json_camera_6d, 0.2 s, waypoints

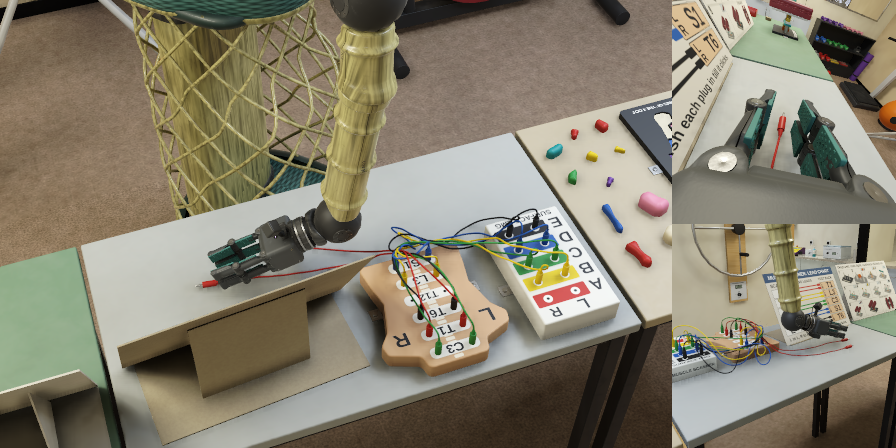R -207 81 1832, -91 39 14, -20 -72 66, 32. Camera 1464, -2 -67 -74
{"arm": {"position": [-0.207, 0.081, 1.832], "rotation": [-0.359, -0.575, -0.735, -0.203, -0.721, 0.663], "gripper": 0.032}}

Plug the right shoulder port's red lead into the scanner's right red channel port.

{"arm": {"position": [-0.211, 0.084, 1.836], "rotation": [-0.363, -0.575, -0.733, -0.204, -0.719, 0.664], "gripper": 0.032}}
